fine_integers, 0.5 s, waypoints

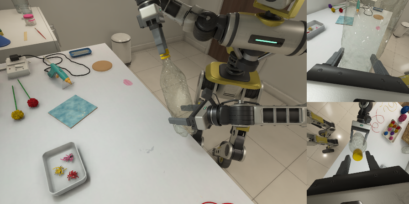R 304 -352 342, 29 44 -85, 95 1 32, 46. L 368 -263 134, -28 -81 -51, -91 39 -11, 80. Camera 818 -282 599, -72 -12 -69, -22 97 6
30394,-35169,34170,-19954,-21644,-8188,4584,36790,-26298,13390,11615,-18833,8003,8003

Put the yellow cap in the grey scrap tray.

30411,-35166,34169,-24184,-14550,-7115,4583,36782,-26288,13411,11613,-18830,8007,7794
